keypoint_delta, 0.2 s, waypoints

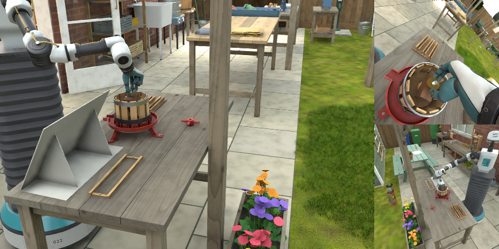R -258 543 1619, -2 100 0, 29 1 96, 29, tips 15 26 124, 24 71 126, 7 68 125, -10 43 56, -22 42 51. Base. Camera 1509, 0 40 92, 100 1 0

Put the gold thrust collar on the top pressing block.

R500506501505500513496500486t502508498i499493498m500497499r501500500l501499501 B500500500
